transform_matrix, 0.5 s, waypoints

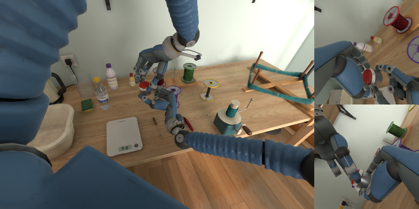R 600 402 170, -3 99 14, 100 3 0, 33, tips 26 33 198, 27 114 200, 11 72 101, -19 69 90. L 603 412 220, -46 23 -86, -46 -89 0, 70, tips 27 -26 198, 41 -122 200, 11 -123 200, -18 -65 106. Head 30 42. Camera 94 45 645, 64 37 -67, 50 -87 0
right matrix: 0.008 0.999 -0.031 0.600 -0.137 0.032 0.990 0.402 0.991 -0.004 0.137 0.170; gripper: 0.033; thumb: 0.026 0.033 0.198; index: 0.027 0.114 0.200; middle: 0.011 0.072 0.101; ring: -0.019 0.069 0.090
left matrix: 0.761 -0.457 -0.460 0.603 -0.392 -0.889 0.235 0.412 -0.517 0.002 -0.856 0.220; gripper: 0.070; thumb: 0.027 -0.026 0.198; index: 0.041 -0.122 0.200; middle: 0.011 -0.123 0.200; ring: -0.018 -0.065 0.106
head: 0.524 0.733

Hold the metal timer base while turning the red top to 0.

right matrix: 0.009 1.000 -0.030 0.600 -0.135 0.031 0.990 0.402 0.991 -0.004 0.136 0.170; gripper: 0.019; thumb: 0.028 0.062 0.192; index: 0.031 0.084 0.193
left matrix: 0.547 -0.772 -0.324 0.602 -0.662 -0.636 0.397 0.410 -0.512 -0.003 -0.859 0.221; index: 0.041 -0.122 0.199
